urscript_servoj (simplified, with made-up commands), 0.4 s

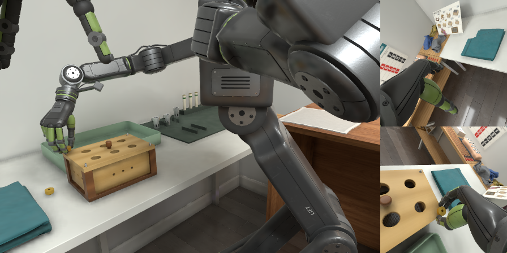R joints 74 6 -84 58 101 -59 -48, 521 93 883, -1 0 -100, -3 100 0, 23, tips 15 28 124, 24 65 126, 7 66 125, -10 40 66, -21 39 60. L joints 103 122 -53 128 99 -99 26, 203 481 1174, -1 0 -100, -94 -34 1, 96, tips 15 12 123, 21 -106 124, 4 -106 125, -13 -107 122, -28 -104 102. Torso joints 436. Base. Camera -26 768 1192, 22 -92 -31, -97 -22 -3
right: servoj([1.2898, 0.0968, -1.4616, 1.0087, 1.7650, -1.0212, -0.8420])
right: rq_move(195)
right: set_thumb([0.015, 0.028, 0.124])
right: set_index([0.024, 0.065, 0.126])
right: set_middle([0.007, 0.066, 0.125])
right: set_ring([-0.010, 0.040, 0.066])
right: set_little([-0.021, 0.039, 0.060])
left: servoj([1.7979, 2.1211, -0.9187, 2.2385, 1.7219, -1.7324, 0.4564])
left: rq_move(0)
left: set_thumb([0.015, 0.012, 0.123])
left: set_index([0.021, -0.106, 0.124])
left: set_middle([0.004, -0.106, 0.125])
left: set_ring([-0.013, -0.107, 0.122])
left: set_little([-0.028, -0.104, 0.102])
set_torso([0.436])
set_base([0.000, 0.000, 0.0000])

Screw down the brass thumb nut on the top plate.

right: servoj([1.2830, 0.0770, -1.4406, 0.9648, 1.7840, -1.0663, -0.9370])
right: rq_move(243)
right: set_thumb([0.016, 0.036, 0.123])
right: set_index([0.023, 0.060, 0.125])
right: set_middle([0.006, 0.062, 0.124])
right: set_ring([-0.010, 0.040, 0.064])
right: set_little([-0.021, 0.039, 0.059])
left: servoj([1.7974, 2.1201, -0.9168, 2.2399, 1.7229, -1.7337, 0.4585])
set_base([0.000, 0.000, -0.0004])
